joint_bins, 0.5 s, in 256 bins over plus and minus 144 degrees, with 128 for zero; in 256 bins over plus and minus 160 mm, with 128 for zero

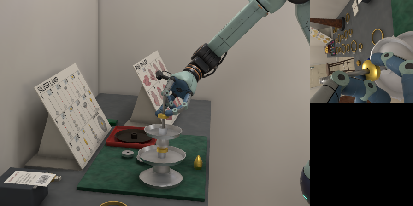R joints 4 15 115 89 50 67, 528 157 233, 46 73 -50, -51 -25 -83, 35, tips 0 28 102, 21 12 147, -21 11 147. Torso joints 270. Base. Camera 406 1402 601, 11 -96 -27, -99 -12 4

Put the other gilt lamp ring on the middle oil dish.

128 131 129 131 128 124 36 128 128 128 121 126 128 132 131 129 128 128 128 128
